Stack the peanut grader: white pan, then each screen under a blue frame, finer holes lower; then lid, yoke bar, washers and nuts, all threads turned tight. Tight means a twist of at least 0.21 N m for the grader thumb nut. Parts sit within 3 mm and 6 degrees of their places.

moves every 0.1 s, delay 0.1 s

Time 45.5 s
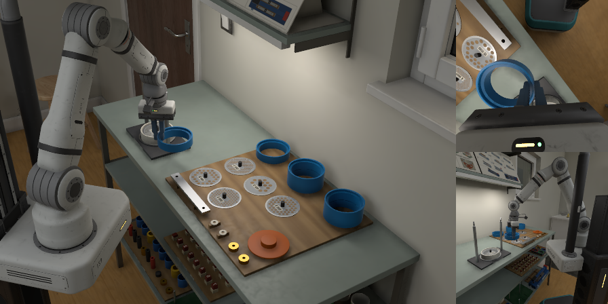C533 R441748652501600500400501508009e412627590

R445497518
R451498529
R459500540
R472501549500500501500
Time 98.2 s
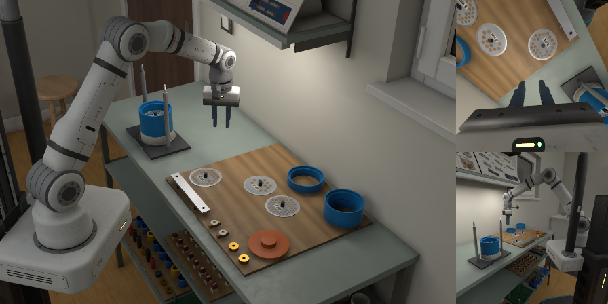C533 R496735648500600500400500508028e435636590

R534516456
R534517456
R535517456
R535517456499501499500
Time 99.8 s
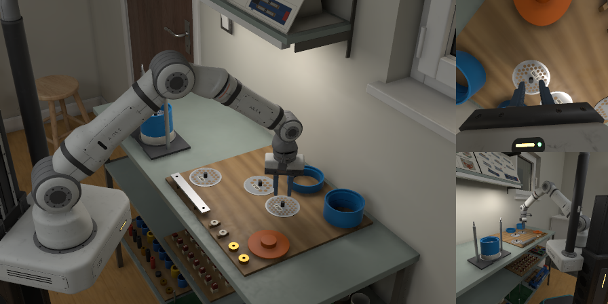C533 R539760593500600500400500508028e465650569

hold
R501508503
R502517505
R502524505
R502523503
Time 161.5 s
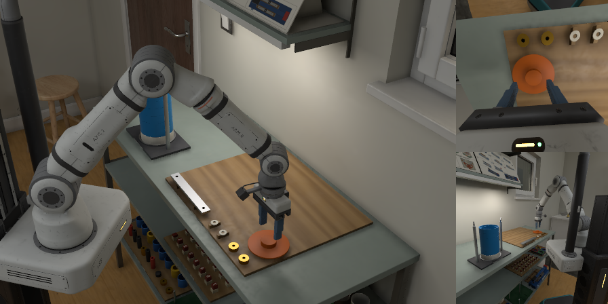C533 R527758550500600500449500586060e457638548

hold
R499509501
R498517502
R498523502
R499522502
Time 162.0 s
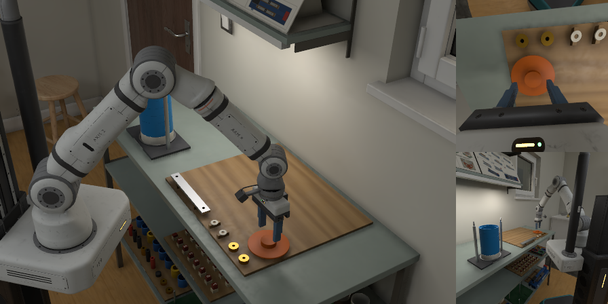C533 R527761550500600500449500586060e458639548

R499519501
R500514500
R500507500
R500502500
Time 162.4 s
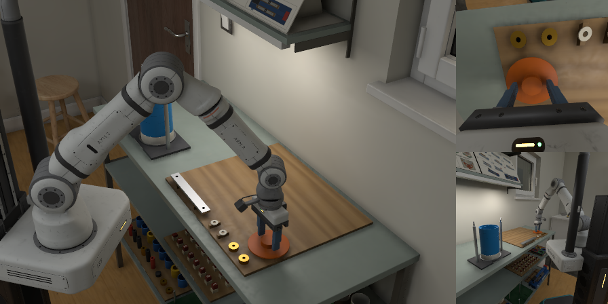C533 R526769551500600500449500586060e462642548

hold
R500499500500500500460
R500500500500500500460
R500500500500500500460
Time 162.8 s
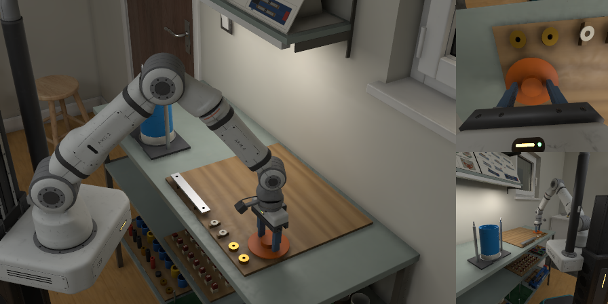C533 R526769551500600500449500586051e462643548

R500500500500500500460
R500499500500500500460
R500499500500500500490
R500495500500500500490
R500486500500500500490
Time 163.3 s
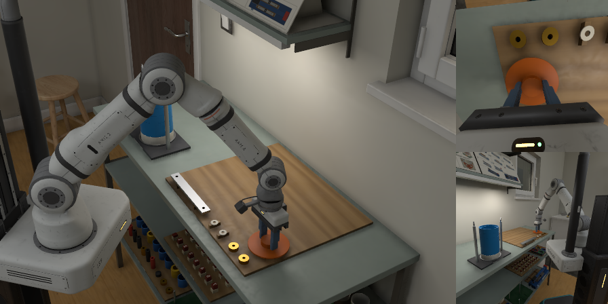C533 R526769551500600500449500586042e462643548

R499479500
R499477500
R499483500
hold
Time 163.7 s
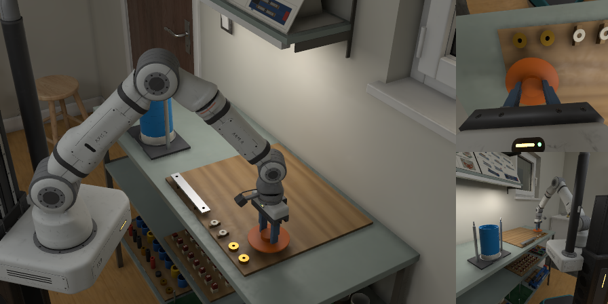C533 R526762551500600500449500586042e458639548

R500498500
hold
hold
R494492510
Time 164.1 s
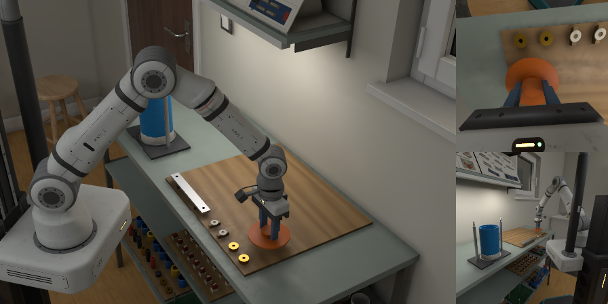C533 R526761551500600500449500586042e458639548

R487484522
R480476535
R476474541
R474473544
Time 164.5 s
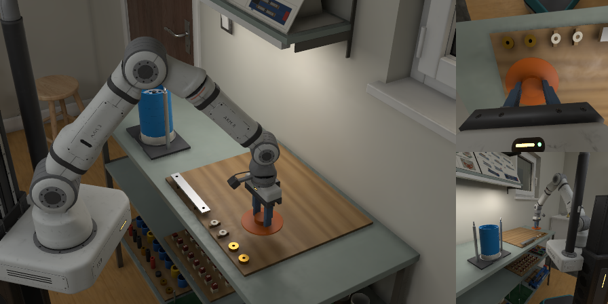C533 R521754560501600500449501586042e452634551

R474473545
R473474545
R474474545501500501500
R473475545
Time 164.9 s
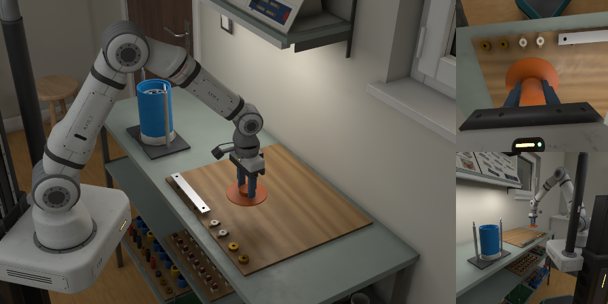C533 R509742580501600500449501586042e438626559

R474474545
R474474545
R474474545
R474475545
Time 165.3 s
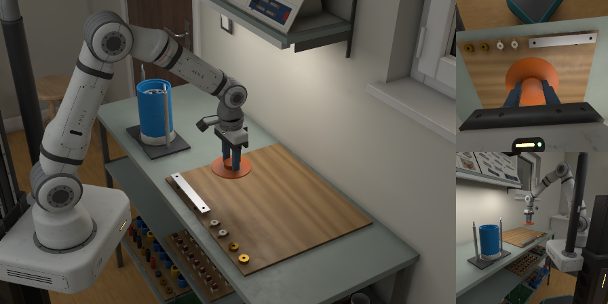C533 R500733596500600500450500586042e430623563

R474475546
R474475546
R473474545
R474474545
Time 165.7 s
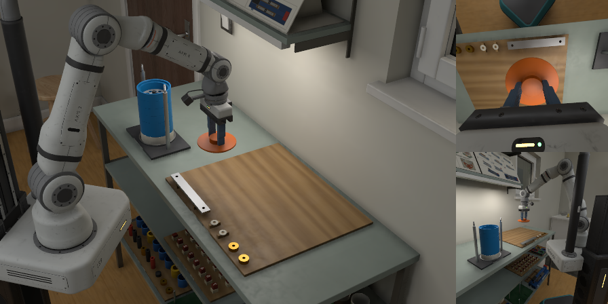C533 R488722617501600500450501586042e421621567

R474475545
R474476546
R473477546
R472477546
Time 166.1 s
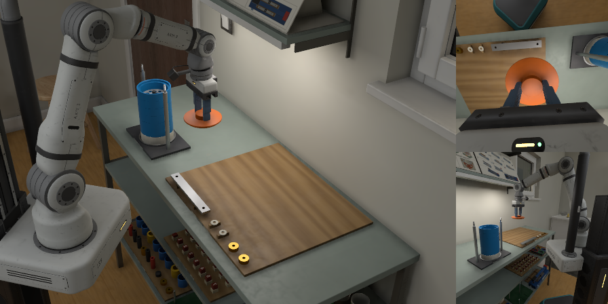C533 R477712635501600500450501586042e416621572

R472478546
R472480546
R471482546500500501500
R470484546
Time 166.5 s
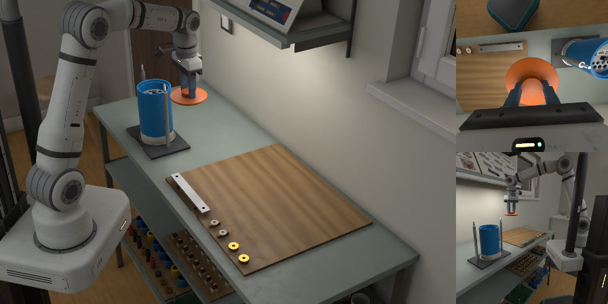C533 R467705651501600500450501586042e415622577

R469487547
R468491547
R467494547
R466498546
